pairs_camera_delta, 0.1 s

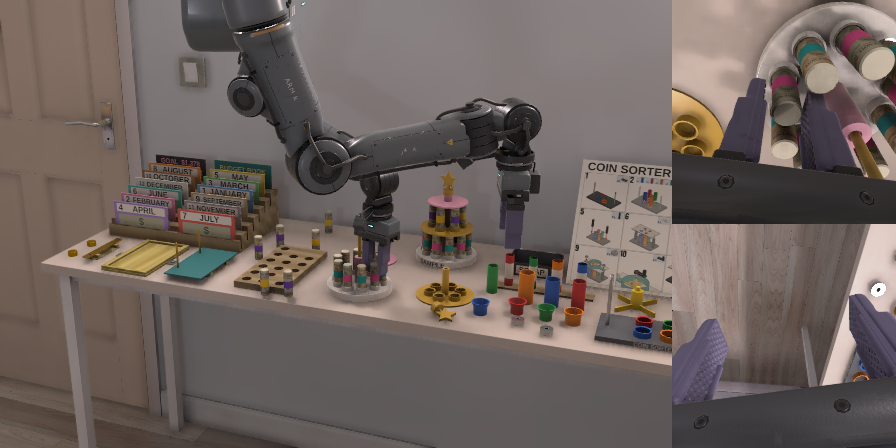R 318 15 1608, 1 95 32, 9 -32 94, 94. L 91 98 2018, -2 94 35, -77 -24 59, 29. Base. Camera 824, -1 -95 -32

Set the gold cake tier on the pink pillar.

L: position x=+1 y=-21 z=-8 rotation rx=+0.0 ry=+0.9 rz=+0.3
